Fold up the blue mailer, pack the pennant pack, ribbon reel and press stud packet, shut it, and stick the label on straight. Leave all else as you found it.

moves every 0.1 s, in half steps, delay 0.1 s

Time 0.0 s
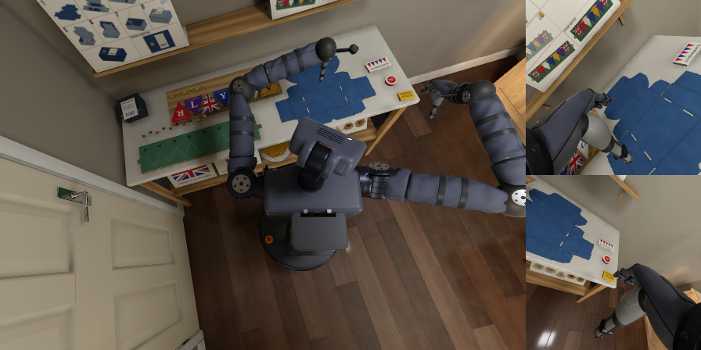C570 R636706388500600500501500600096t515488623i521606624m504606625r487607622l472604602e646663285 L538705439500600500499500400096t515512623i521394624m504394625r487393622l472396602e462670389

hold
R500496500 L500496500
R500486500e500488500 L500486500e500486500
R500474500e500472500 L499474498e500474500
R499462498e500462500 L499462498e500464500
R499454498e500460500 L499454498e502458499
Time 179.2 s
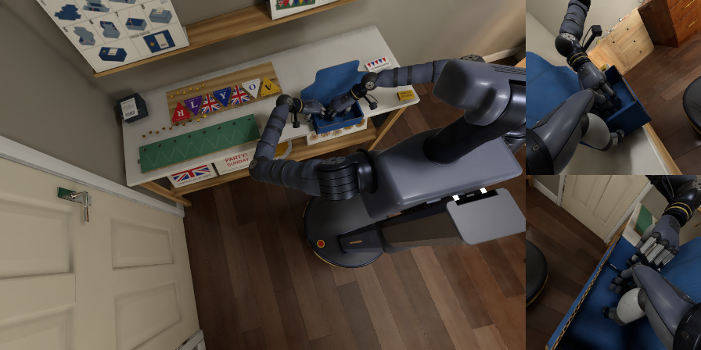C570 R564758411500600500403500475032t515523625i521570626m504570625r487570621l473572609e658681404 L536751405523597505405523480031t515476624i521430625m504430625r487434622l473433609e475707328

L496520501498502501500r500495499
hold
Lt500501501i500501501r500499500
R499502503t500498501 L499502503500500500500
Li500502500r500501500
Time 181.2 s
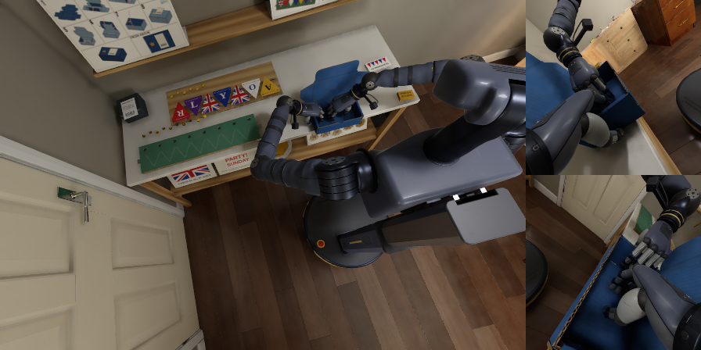C570 R564758411500600500403500475031t514523624i521570626m504569625r487570621l473572609e659681404 L535756405520598503403520484027t515472625i521429625m504431626r487433622l472431609e476708329

L493502500499506503500t500496500l500505500
L493502500499506503500i500500501l500506500
Rt502503500i500498500 L493504500499506503500t500497500i500501500m500501500r500501500l500501500
L493504500499506503500t499496500i500501500m500501500
Ri500497499 L492504498498506504500
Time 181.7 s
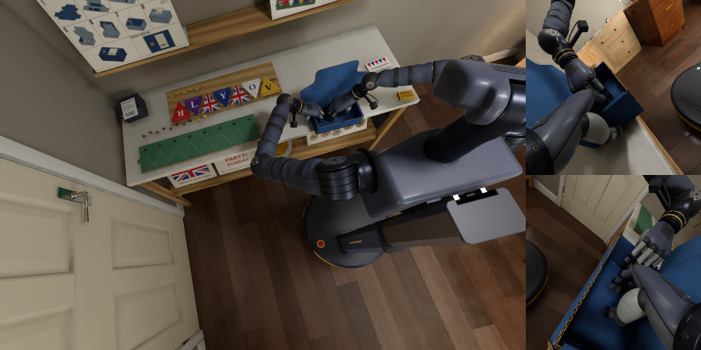C570 R564758411499600500403500475031t514524624i521571626m504569625r487570621l473572609e659681404 L534756404518598502402518490024t516466624i521427626m504429625r488431622l472437610e476707331

L492504498498506504500t499500500m500501500l500498500
Ri500497499 L492504498500504500500t501489496i500510498m500505499r500503499l501496500
Ri500501500 L493502500501502494500t503474488i500519495m500509497r500505498
L493502500499500491500t505463479i499526492m501513495r500507498
Rt501499500 L496500501499500491500t505465480l500501499
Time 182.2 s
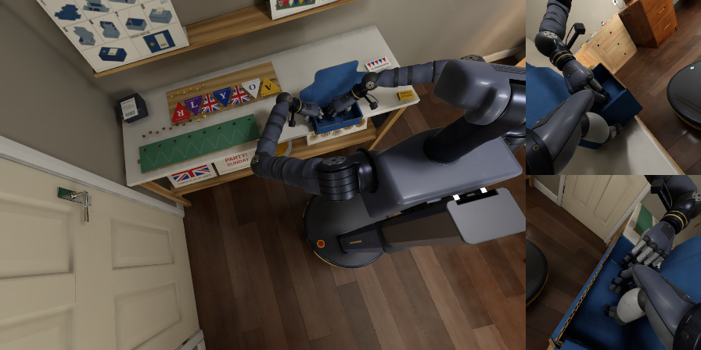C570 R564758411500600500403500475027t515527624i521568625m504569625r487570621l473572609e659681404 L533756404518598501402518494020t516462624i521426626m504429625r487432622l473432610e476707332

L496498501502500492500
Rt501498501 L498496501502500492500t505468482m500510497r501505499l500502500
Ri500501501 L502494503500500493500i500519494
Lt504472484r500502500
Rt500498500i500502501 Li500516495m500505499r500502500l500502500
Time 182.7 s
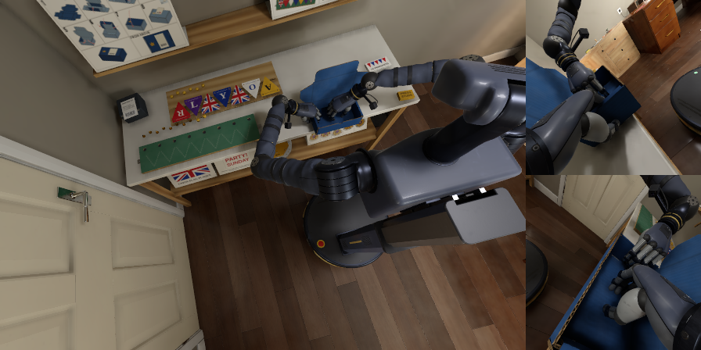C570 R564758411500600500403500475028t516526624i521568625m504568625r487570621l473572609e659681404 L532756404525597501403525494003t516455621i520436624m504437623r488439620l473434609e477708330

Lt504471483i500517494
Ri500503501m500501500 L504494502t504471484i500518494m500506498r500503499l500502500
Ri500504501 L504494502500500507500t503476488i500515495m500505498r500502500
L507496503500500517500t502480491i500512497m500504499
Ri500505501 L509500503499500523500t501483492i499511497m500503499l499500500
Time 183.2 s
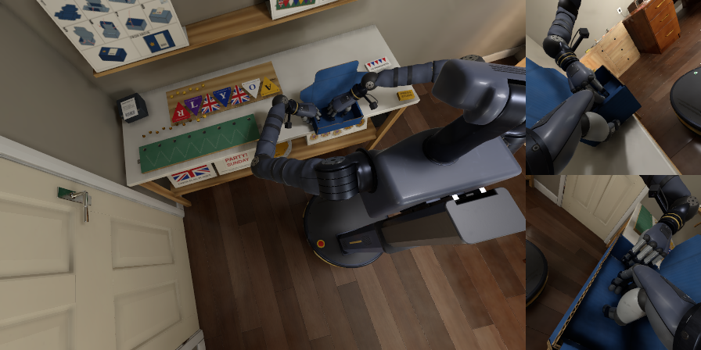C570 R564758411500600500403500475029t516525624i521567625m504569625r487570621l473572609e659681404 L532756404523597501403523494003t516455622i521436624m504437623r488439621l473436609e477708331

L508504502500500524500t501485493i499509497m500502499r500501500
Rt500498501i500505501 L507510503499500520500t501485493r500499500
Ri500506501 L507512503500500517500t501486494i500507498l500499500
L506516501498500516500t500487495m500501500
L504520502497500514500t500488495i500506499
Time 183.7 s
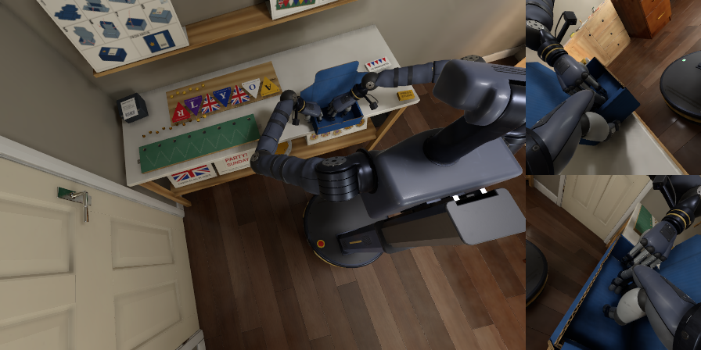C570 R564758411500600500403500475029t515525624i521568625m504570625r487570621l473572609e659681404 L533757404504600501400504494004t516456622i520436624m504438623r488439621l472436609e476705334

L504520502498500511500r500501500
Rt500497501 Lt499489495l500501500
hold
Lt499490496m500502499r500499500
Rt500496500i501505500m500501500r500501500l500501500
